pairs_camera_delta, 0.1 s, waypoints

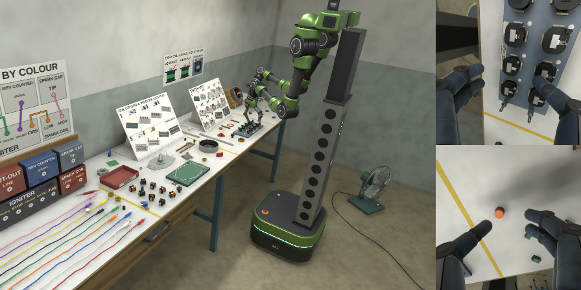R 268 -339 2577, -9 89 44, 68 -27 68, 44, tips 0 -31 145, 12 30 147, -12 31 147. L 250 -178 2284, 21 94 27, -84 3 55, 66, tips 0 42 145, 12 -41 147, -12 -40 146. Base. Camera 914, 9 -89 -45

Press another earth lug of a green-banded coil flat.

R: position x=+0 y=+0 z=+0 rotation rx=+0.2 ry=-0.3 rz=-0.2 grip=-1 thumb thumb_x=+0 thumb_y=+0 thumb_z=+0 index index_x=+0 index_y=+0 index_z=+0 middle middle_x=+0 middle_y=+0 middle_z=+0 | L: position x=-19 y=+10 z=+16 rotation rx=+0.1 ry=+0.3 rz=+0.4 grip=+1 thumb thumb_x=+0 thumb_y=+0 thumb_z=+0 index index_x=+0 index_y=+0 index_z=+0 middle middle_x=+0 middle_y=+0 middle_z=+0 | base forward=+0 left=-1 turn_left=+0.0
